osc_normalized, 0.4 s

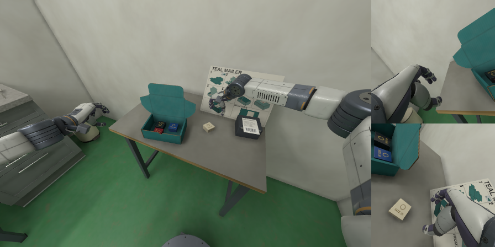R 701 -184 915, 9 -15 -98, 83 56 0, 67, tips 15 6 125, 24 88 126, 6 88 125, -10 40 66, -22 39 60. L 569 370 972, 55 -12 -82, -83 1 -56, 43, tips 15 -18 125, 24 -76 126, 6 -76 126, -10 -40 67, -22 -39 59. Base. Head 0 43. Camera 133 0 1341, 73 0 -68, -1 -100 0

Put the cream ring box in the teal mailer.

[-0.236, 0.227, -0.079, 0.004, 0.011, -0.039, -0.41, 0.000, 0.000, 0.000, 0.000, 0.000, 0.000, 0.000, 0.000, 0.000, 0.000, 0.000, 0.000, 0.000, 0.000, 0.000, 0.000, 0.000, 0.000, 0.000, 0.000, 0.000, 0.10, 0.000, 0.000, 0.000, 0.000, 0.000, 0.000, 0.000, 0.000, 0.000, 0.000, 0.000, 0.000, 0.000, 0.000, 0.000, 0.000, 0.000, 0.000, 0.000, 0.000]
